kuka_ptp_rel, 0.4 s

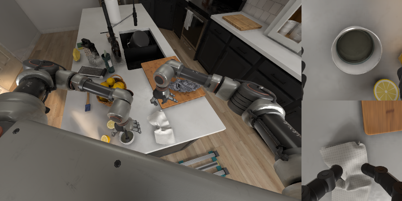R joints 70 5 -86 77 -110 87 -49, 494 60 139, 0 0 -100, 51 -86 0, 25, tips 0 -22 145, 23 103 129, 0 21 147, -23 103 129. L joints 69 47 -106 131 -120 80 -150, 283 206 96, -3 5 -100, -51 86 6, 126, tips 0 76 145, 23 -74 146, 0 -74 147, -23 -75 147. Torso joints 919. Base. Head 15 56. Camera 119 18 723, 54 14 -83, 26 -97 0

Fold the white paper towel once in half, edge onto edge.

R: PTP_REL {A1 -0.41, A2 0.01, A3 -0.36, A4 0.99, A5 -0.37, A6 -0.13, A7 1.06}
R: GRIP(25.9)
